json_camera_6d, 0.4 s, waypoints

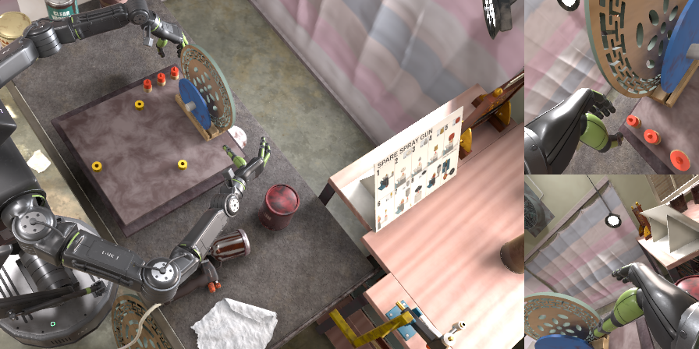R -52 -90 1601, -25 -75 61, 97 -19 17, 96, tips 15 -12 123, 21 106 124, 4 106 125, -13 107 122, -28 104 102. L -312 -415 1820, -17 45 88, -96 12 -25, 41, tips 15 -19 124, 21 -74 125, 4 -75 125, -12 -76 122, -28 -78 109. Base. Camera 2452, 17 -44 -88
{"right": {"position": [-0.052, -0.090, 1.601], "rotation": [0.017, -0.632, -0.775, 0.967, -0.186, 0.173], "gripper": 0.096, "thumb": [0.015, -0.012, 0.123], "index": [0.021, 0.106, 0.124], "middle": [0.004, 0.106, 0.125], "ring": [-0.013, 0.107, 0.122], "little": [-0.028, 0.104, 0.102]}, "left": {"position": [-0.312, -0.415, 1.820], "rotation": [0.214, 0.887, -0.409, -0.962, 0.119, -0.245], "gripper": 0.041, "thumb": [0.015, -0.019, 0.124], "index": [0.021, -0.074, 0.125], "middle": [0.004, -0.075, 0.125], "ring": [-0.012, -0.076, 0.122], "little": [-0.028, -0.078, 0.109]}, "base": [0.000, 0.000, 0.000]}

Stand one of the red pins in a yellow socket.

{"right": {"position": [-0.052, -0.089, 1.600], "rotation": [0.017, -0.632, -0.775, 0.967, -0.186, 0.173], "gripper": 0.096, "thumb": [0.015, -0.012, 0.123], "index": [0.021, 0.106, 0.124], "middle": [0.004, 0.106, 0.125], "ring": [-0.013, 0.107, 0.122], "little": [-0.028, 0.104, 0.102]}, "left": {"position": [-0.303, -0.389, 1.830], "rotation": [0.177, 0.892, -0.415, -0.970, 0.087, -0.227], "gripper": 0.042, "thumb": [0.015, -0.018, 0.124], "index": [0.021, -0.075, 0.125], "middle": [0.004, -0.075, 0.125], "ring": [-0.012, -0.076, 0.122], "little": [-0.028, -0.079, 0.109]}, "base": [0.000, 0.000, 0.000]}
